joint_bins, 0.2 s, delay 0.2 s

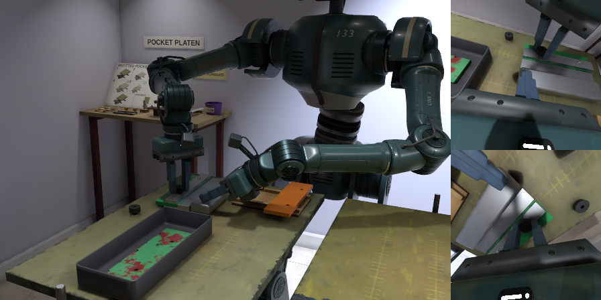R joints 73 36 -83 86 77 -87 163, 508 -181 919, 0 0 -100, 91 -40 0, 23. L joints 50 17 -64 77 -94 41 -45, 522 -93 919, 18 -83 -52, -98 -20 -2, 0. Torso joints 447. Base. Camera 1254 423 1271, -81 -52 -26, -54 84 1

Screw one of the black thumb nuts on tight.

133 128 121 125 134 131 39 79 128 128 128 128 128 128 128 0 128 128 128 128
